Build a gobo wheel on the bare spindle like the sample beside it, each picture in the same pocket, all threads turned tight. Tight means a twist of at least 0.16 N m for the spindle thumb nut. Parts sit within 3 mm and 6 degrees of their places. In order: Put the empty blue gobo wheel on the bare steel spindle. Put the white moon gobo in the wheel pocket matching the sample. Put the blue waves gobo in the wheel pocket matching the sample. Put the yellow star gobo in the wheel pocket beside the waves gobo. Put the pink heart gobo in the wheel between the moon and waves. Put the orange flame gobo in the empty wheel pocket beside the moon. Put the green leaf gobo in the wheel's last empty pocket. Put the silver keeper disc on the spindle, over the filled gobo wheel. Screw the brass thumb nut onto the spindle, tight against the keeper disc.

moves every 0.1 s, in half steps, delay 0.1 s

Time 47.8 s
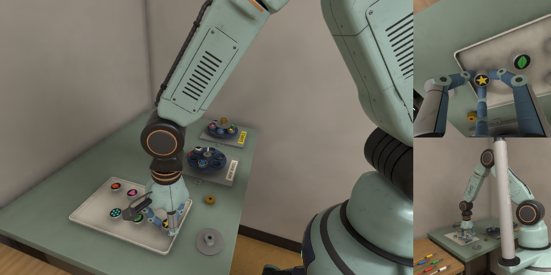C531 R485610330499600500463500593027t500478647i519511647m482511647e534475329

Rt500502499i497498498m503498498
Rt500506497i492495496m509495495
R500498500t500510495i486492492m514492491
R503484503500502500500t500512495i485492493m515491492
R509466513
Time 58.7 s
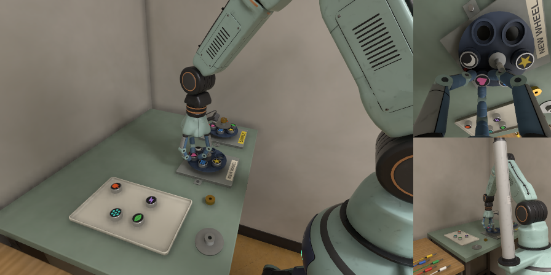C531 R497602390500600500523500403028t500479646i519511646m481511647e544475354

R485474492500512500500
R459476475500534500500i502501500m498501500
R430488458500554500500t500498500i502501500m499501500
R401496441500564500500m499501500
R382500432499568501500m499501500
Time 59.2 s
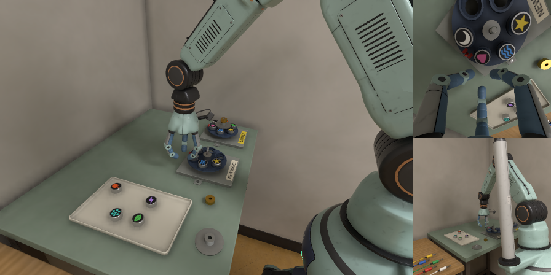C531 R483597382500600500487500401034t500475646i521513646m478512646e539477350

R375504427499570501500i501500500
R378508427499570501500
R381512427499570501500
R389518433500568503500
R419520452501558501500
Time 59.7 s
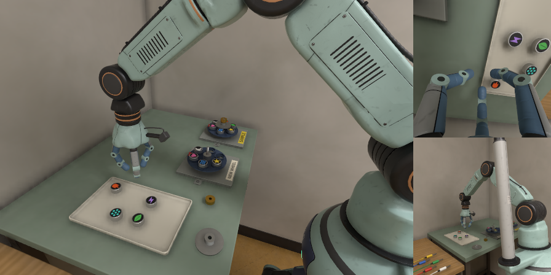C531 R450600363500600500430501429036t500474646i522513646m477513646e521492343

R449520470499544501500
R475514487499526501500
R492510497
R500506500
R501504501
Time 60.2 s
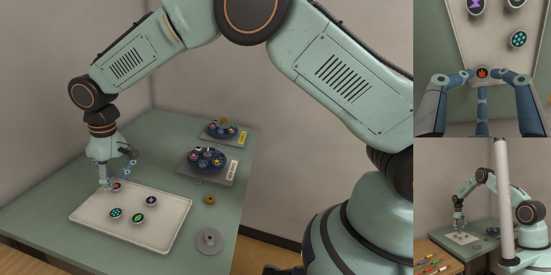C531 R443603359501600500416501445036t500474646i522513646m477513646e517498341

hold
hold
hold
R500508500
R500516500500502500500
R499522501
